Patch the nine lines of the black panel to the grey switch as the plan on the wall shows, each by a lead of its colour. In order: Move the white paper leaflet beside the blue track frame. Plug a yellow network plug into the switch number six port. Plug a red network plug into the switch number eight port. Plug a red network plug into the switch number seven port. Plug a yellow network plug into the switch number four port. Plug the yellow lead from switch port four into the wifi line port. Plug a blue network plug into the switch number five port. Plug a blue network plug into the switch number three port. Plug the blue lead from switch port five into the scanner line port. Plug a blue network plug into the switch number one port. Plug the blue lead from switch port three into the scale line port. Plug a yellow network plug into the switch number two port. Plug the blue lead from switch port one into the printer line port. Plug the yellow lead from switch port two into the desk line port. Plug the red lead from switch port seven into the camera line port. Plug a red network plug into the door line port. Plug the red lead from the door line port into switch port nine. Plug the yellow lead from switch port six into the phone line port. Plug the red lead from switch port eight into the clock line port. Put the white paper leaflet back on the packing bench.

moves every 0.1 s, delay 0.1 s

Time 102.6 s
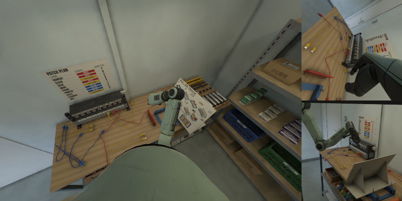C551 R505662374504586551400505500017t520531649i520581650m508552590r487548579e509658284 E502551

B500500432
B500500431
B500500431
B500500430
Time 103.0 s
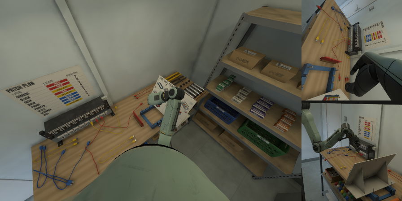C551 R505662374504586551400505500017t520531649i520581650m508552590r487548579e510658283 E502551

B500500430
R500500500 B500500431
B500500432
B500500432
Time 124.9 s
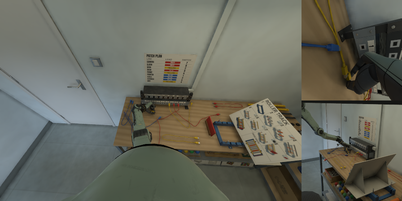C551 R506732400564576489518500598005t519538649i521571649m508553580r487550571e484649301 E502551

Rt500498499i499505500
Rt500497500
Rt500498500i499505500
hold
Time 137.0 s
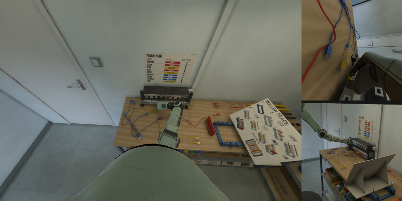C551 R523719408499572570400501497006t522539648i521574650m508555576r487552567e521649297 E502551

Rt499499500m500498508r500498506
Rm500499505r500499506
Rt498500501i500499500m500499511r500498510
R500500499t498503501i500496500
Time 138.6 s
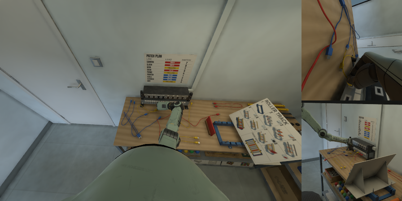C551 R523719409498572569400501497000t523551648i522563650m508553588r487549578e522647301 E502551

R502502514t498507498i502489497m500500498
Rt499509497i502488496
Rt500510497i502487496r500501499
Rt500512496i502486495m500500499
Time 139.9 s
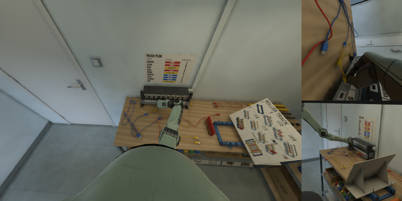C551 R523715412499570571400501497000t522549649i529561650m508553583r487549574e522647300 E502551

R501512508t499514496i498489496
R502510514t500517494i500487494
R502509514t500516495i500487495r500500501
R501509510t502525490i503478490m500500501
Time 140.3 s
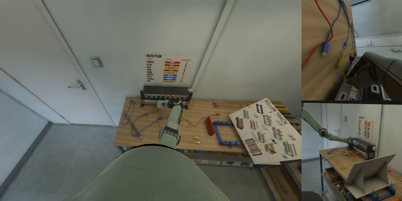C551 R523716414499571570400501497000t520548649i523561650m508553582r487549573e523645304 E502551

R500507507t503528489i505473488m500500499r500501500
Rt503528488i505472487r500501498
R499508505t502521492i503480492
R498509504t501507498i501495498m500500501r500499501
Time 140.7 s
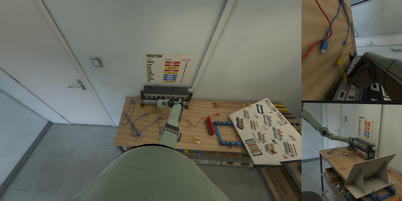C551 R524716415499571570400501497000t519549649i523561650m508553581r487550573e524643306 E502551

R498511504m500500503r500499503
R499512503t501512497i501491497r500499503
R501512504t504534485i506468484m499500500r499500500
R502507504t503525490i504476490m500500498r500501498
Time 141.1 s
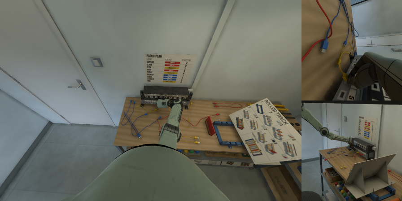C551 R524718415499571570400501497000t519549649i523563651m508553584r487549574e524642306 E502551

R502502503t502514494i502484494
R502500504t503515495i503483494
R500499504t503517494i503481493
R499499503t506536482i508462479m500500499r500500499
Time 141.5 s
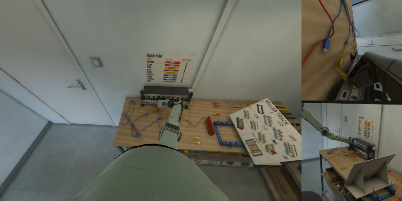C551 R524718414499572570400501497000t518551649i522563651m508553582r487550573e524642306 E502551

R499500503t501500500i500499500m500500501r500499501
R499502503t506539480i508461478
Rt503518493i504481493m500500499r499500500
Rt503517494i503482493m500500499r500501499
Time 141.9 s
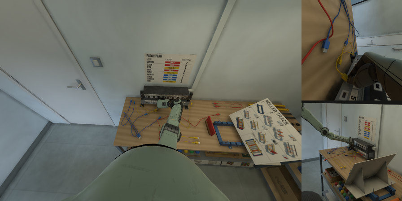C551 R524718414499572570400501497000t519551649i522563651m508553582r487549573e524642306 E502551

Rt506540478i505458475m500500498r500501498
Rt499500500i495501500
Rt502500500m500500502r500499502
Rt503505498i500495498m500500503
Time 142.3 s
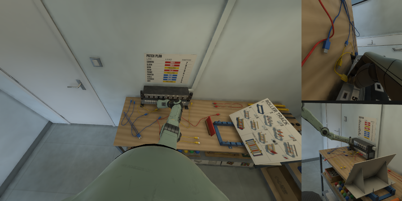C551 R523719414499572570400501497000t517551649i523562650m508553580r486550571e524642305 E502551

Rt504524490i504474489m500500502
Rt506535483i507463481m500500499r500501499
Rt506541478i508459476m500500497r500501497
Rt506534484i507466482m500500496
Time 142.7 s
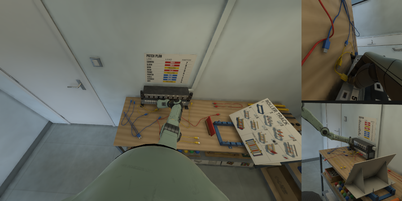C551 R524719414499572570400501497000t518551648i522562650m508553583r486549574e524642305 E502551

Rt507543477i509456473r500501497
Rt505526489i505474488m500500497r500501497
R500499503t504517493i504482493m500500497r500501497
Rt504520491i505477490m500500497r500501497
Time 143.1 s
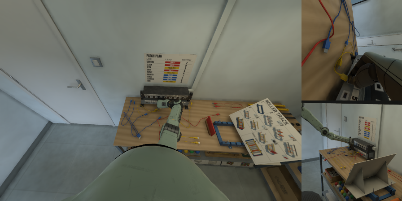C551 R524719414499572570400501498000t517552648i523562650m508553578r486551569e524642306 E502551

Rt502512495i499486494m500501497r500501497
Rt501499499i494500500m500501497r500501497
Rt504497500i500501500m500502499r500501500
Rt503497500i499501500m500500503r500499503
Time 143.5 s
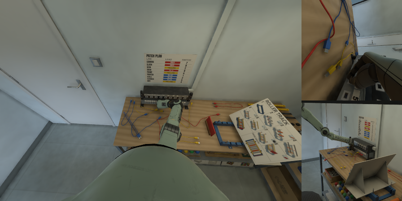C551 R524719414499572569400501497000t515554646i526561650m508554574r486552566e524642305 E502551

Rt503497500i500502500m500499506r500498505
Rm500499506r500498506
Rt502499500m500499505
Rt502498500i501504501r500499502
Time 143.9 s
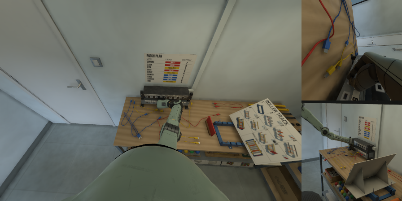C551 R523719414499572569400501497000t515551646i525560650m508553579r486550570e524642305 E502551

R501497501t502495500i501507502m500500503r500499503
R501496498t501492501i500510503m500500506r500499506
R500494492t501488501i499515502m499500507r500499506
R498494487499502500500t501488502i498517502r500499504
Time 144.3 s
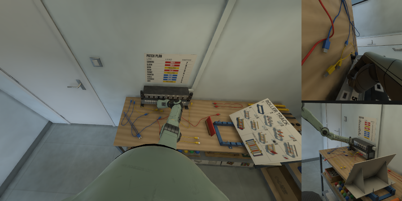C551 R524718414499572570400501497000t516546646i526563651m508552585r487549575e524643304 E502551

R496493486498505501500t501492501i498513500m500500502
R493493488496509502500t501497501i497510500r500500501
R490494493494512502500i498502498
R487495497494514503500t501501500i498498498
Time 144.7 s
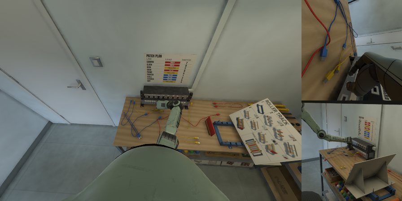C551 R522716408503574567400500505011t517535647i523578653m508552589r487548579e519651295 E502551

R486495496494515504500t501502500
R486493494493516503500
R486492492493516503500t501501501
R485492491494515503500
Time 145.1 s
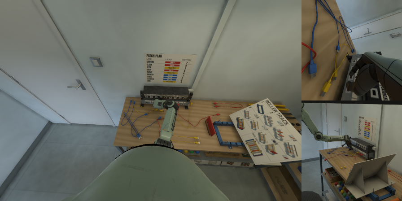C551 R517713405514581557404497528008t518537648i522576651m508552589r487548580e512656287 E502551

R485492492494515503500
R486493494494516503500t500501500i499500500
R485494493494516504500
R485495492494516504500
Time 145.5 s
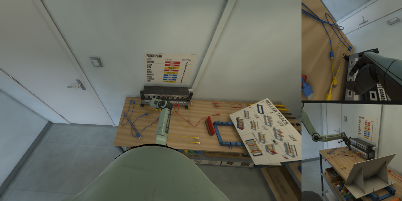C551 R511710402522587544414496550008t519537648i521576651m508552589r487548580e507660281 E502551

R486494492495516503500
R486494492495516503500
R487495492494515503500
R489498492495513502500
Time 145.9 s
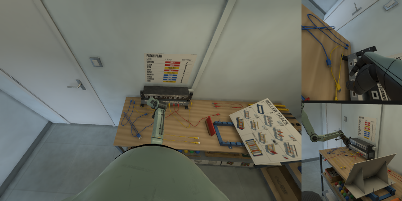C551 R505708397527591531429497570007t519538648i521576651m508552589r487548580e502662277 E502551

R492505494496511502500
R495512496497508501500
R497516498499504501500t501501500
R499516499500502500500
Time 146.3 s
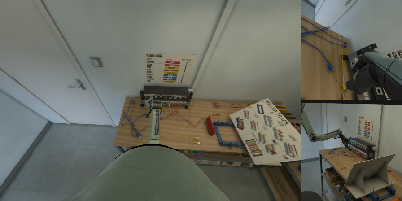C551 R501710394528594520442500581007t519538648i521576651m508552589r487548580e500662276 E502551

R500509499
R500503500500500500500
R500500500
hold
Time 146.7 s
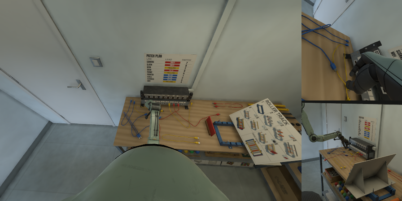C551 R501714394529594519443500582007t520538648i521576651m508552589r487548580e500662275 E502551

R500502501
R500511507
R500520512500501500500
R501527514500503500500
R501530512
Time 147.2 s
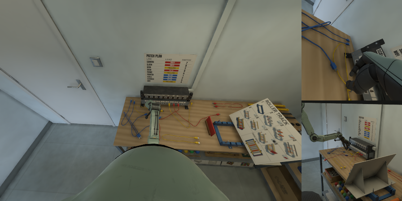C551 R501719397529594519444501583007t520539648i521576651m508552589r487548580e500662278 E502551

R500525507500502500500
R500518503
R500513501501500500500
R500510500
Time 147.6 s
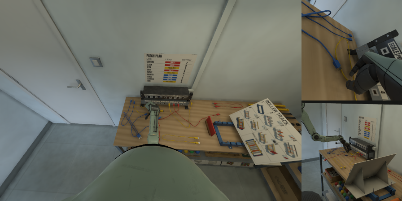C551 R501730400529594517447501585007t520539648i521576651m508552589r487548580e500660282 E502551

hold
Rt500501500i500498500
Rt500504500i501496500
R500503499i501495500
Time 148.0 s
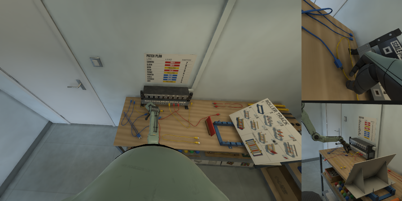C551 R501732401529594519446500584005t520539648i521574650m508552589r487548580e500659283 E502551

Rt500504500i501495500
Rt500504500i501494500
Ri501493499
Rt500503500i501491499
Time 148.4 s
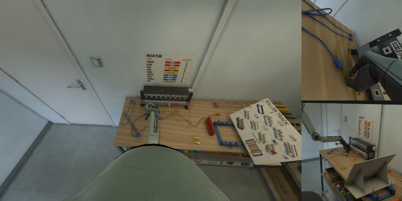C551 R501732401529594519446500584000t520544648i521571651m508552589r487548580e500659283 E502551

Rt500504500
hold
Rt500504500i501495499
R499504496t500503499i501492498
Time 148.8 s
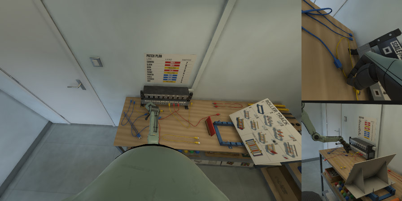C551 R501732401529594519446500584000t520548649i522566651m508552589r487548580e500660283 E502551

R496503488t501511496i503483495m500500497r500500497
R494503480t502520492i505475490m500500496r500500496
R494503477t502524490i505473488m500500496
R495503476m500500496r500500497
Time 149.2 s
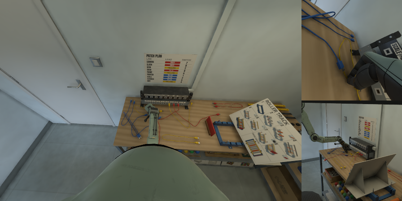C551 R499732396529594519446500584000t519550648i522562650m508552586r487548577e499661278 E502551

R497503475m500500496r500500497
R499503476m500500496r500500497
R501503479m500500496r500501497
R502503483m500500496r500501497
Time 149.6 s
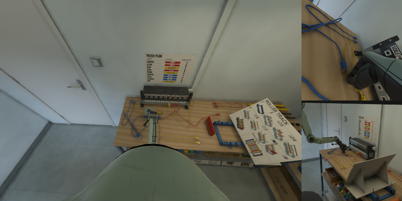C551 R498732386529594519446500584000t519550648i523562650m508553581r487549573e498665268 E502551

R501503490m500500497r500501497
Rm500501497r500501497
hold
Rr500501498
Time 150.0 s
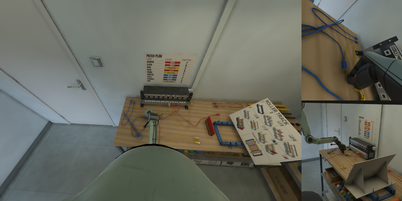C551 R498732383529594519446500584000t519550648i523562650m508553577r486550569e498665264 E502551

Rm500501499r500502499
hold
hold
hold
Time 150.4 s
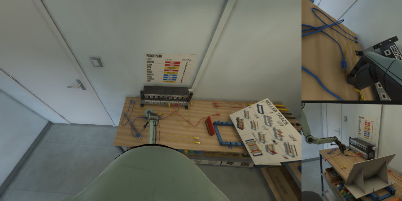C551 R498732383529594519446500584000t519550648i523562650m508554575r486552568e498665264 E502551

hold
R500501499t503522491i504475489m500500501r500499500
R500500499t502512495i502486494m500499504r500498503
R500500500t501496499i499507500m500498509r500497508
Rt500487501i497516501m500500507r500499507
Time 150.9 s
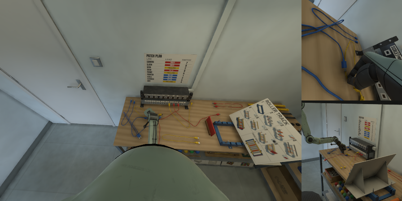C551 R498732383529594518446500584000t519550648i523562650m508554577r487551568e498665264 E502551

Rt500487501i498513500m500499509r500499507
R500499500t500497501i500502500m500500506r500499505
R500493500t501500500i500500499m500499504r500499504
R501485501500501499500t501497500i500502500
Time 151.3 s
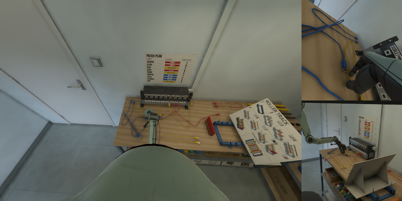C551 R498732383529594518446500584006t519539649i521574650m508552588r487549578e498665264 E502551

R502480501501502498500t500494500i499506500m500500501
R503478502501504496500t500498500i500502500
R506483503502507494500t500497500i500503500
R509487505503510491500t500495500i499505500
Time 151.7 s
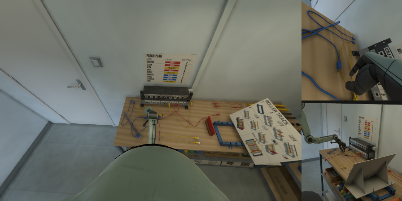C551 R499724383533593518449501586010t520536649i521576650m508552590r487548580e498666263 E502551

R511487505503512489500
R512484505504513488500
R512485504505514488500
R512487503505513488500
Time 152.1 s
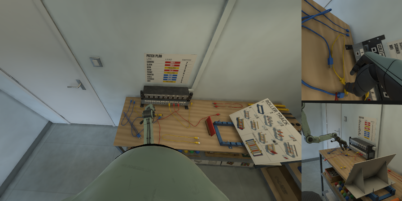C551 R505717385549586515465503594017t519531649i520581650m508552590r487548580e496666264 E502551

R511489502504512489500
R509491502503511490500
R507499501502508492500
R504508500502505494500
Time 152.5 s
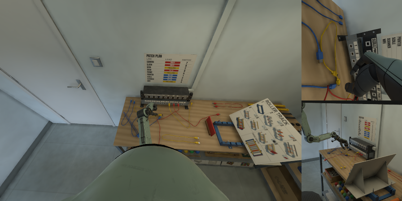C551 R511711386564576509484501599017t519531649i520581650m508552590r487548580e494665266 E502551

R502515499501503497500
R500517500
R500511500
hold
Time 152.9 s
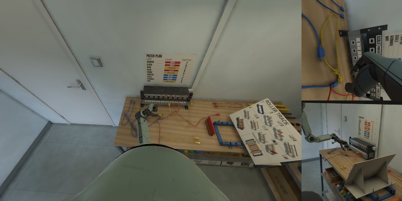C551 R512717386569572507489500599017t519531649i520581650m508552590r487548580e493665268 E502551

R500501499500500500500
hold
hold
R506507508500503500500t500502500i500498500
R513515515500507501500t500503500
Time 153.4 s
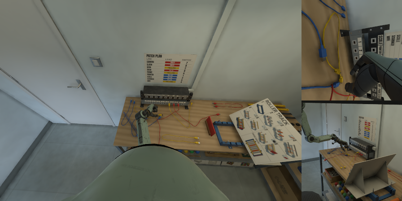C551 R512718386569572507489500599017t519531649i520581650m508552590r487548580e493665268 E502551

R514520516500510502500t501511498i502490498m500500497r500500498
R511521513500511503500t500502500i500498500m499500500r500500499
R506517508500508502500t500506499i501494499m500500499r500500499
R503512504500504501500t499497501i499503501m500500501r500500501
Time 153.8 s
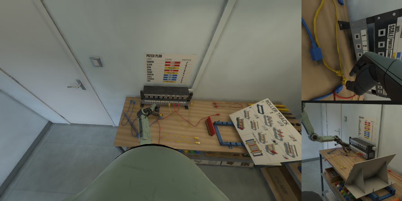C551 R517726391567574497503501600006t520538648i521574649m508552588r487548579e492661279 E502551

R501512501m500500501
R501511500
R504508499500500500500
R507502499
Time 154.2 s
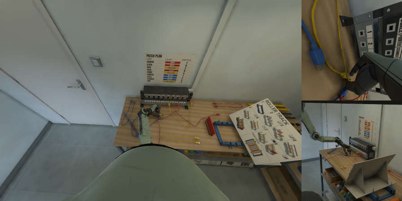C551 R518731392567574495507501600010t519536649i521577650m508552590r487548579e492659284 E502551

R508500499
R508500498
R505500499
hold
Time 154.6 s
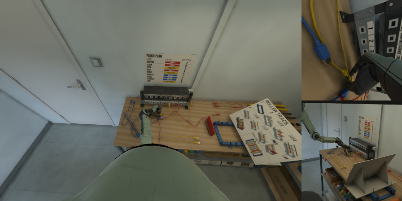C551 R521732392567574495507501600010t519535649i521577650m508552590r487548580e493659283 E502551

hold
hold
hold
hold
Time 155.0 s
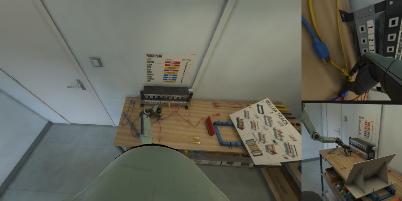C551 R522732392567574495507501600010t519535649i521577650m508552590r487548580e493659283 E502551

R502499500500497500500
R503499500500494500500t500502500i500498500
R502499500500495500500t500505500i500495500
Rt500505500
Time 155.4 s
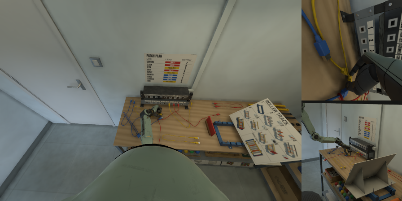C551 R522732392567574498503501600010t519536649i521577650m508552590r487548580e494660281 E502551

Rt500505500i501495500
Rt501500500i500499500
Rt501504498i501495498m500500499r500500499
Rt501509497i502490497m500500496r500500497
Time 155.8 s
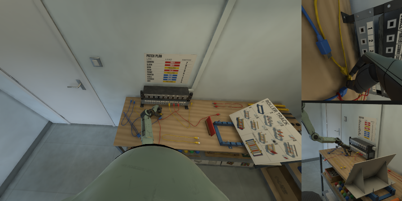C551 R522732392567574499501501600004t519539649i521573651m508552590r487548580e494660281 E502551

Rt501513496i502488496r500500496
Rm500500496r500500496
Rm500500496r500500497
Rm500500496r500500497
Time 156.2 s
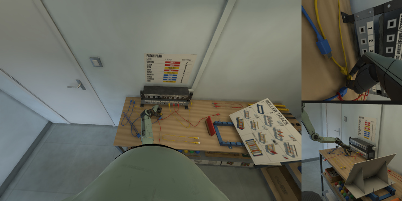C551 R522732392567574499501501600002t520541648i522571650m508553586r487548575e494660281 E502551

Rm500500496r500501497
Rm500500496r500501497
R500501500m500500496r500501497
R500502500
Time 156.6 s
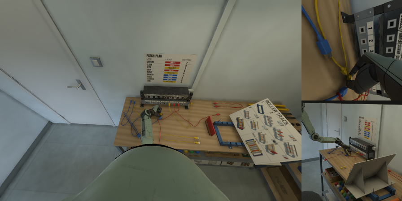C551 R522732392567574499501501600002t520541648i522571650m508553580r487549572e494660281 E502551

R500503500m500501497r500501497
hold
R501503500
Rr500501499
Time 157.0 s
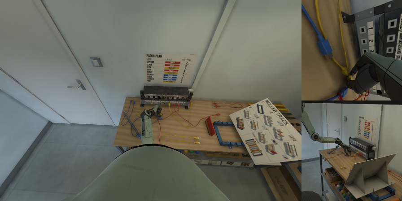C551 R522732392567574499501500600002t519541648i522571650m508554577r487550568e494660281 E502551

hold
hold
Rt503519494i503482494r500500501
R500502500500501500500t504529489i505473488
Rt504529488i505472488
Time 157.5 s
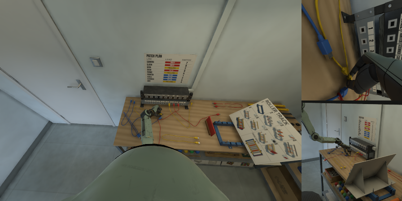C551 R522732393567574499501500600002t519541648i522570650m508554576r487551568e494660281 E502551

Rt504530488
Ri505472487r500500499
R501502500
R501497500
